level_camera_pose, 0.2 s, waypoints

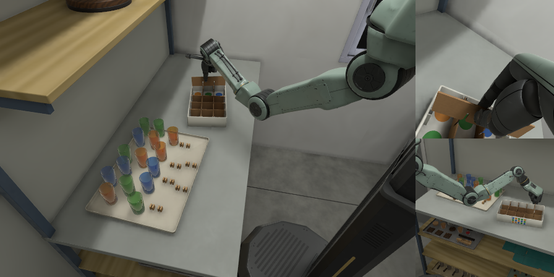R 0 685 1175, -9 99 9, 20 -7 98, 0, tips 20 46 148, 22 63 150, 8 54 76, -13 52 67. Base. Camera 817, 1 69 72, 100 -1 0
R500671544491599509520493598000t500500500i500500500m500500500r500500500 B500500500

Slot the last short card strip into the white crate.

R500673544490598516520486597000t502510497i501492497
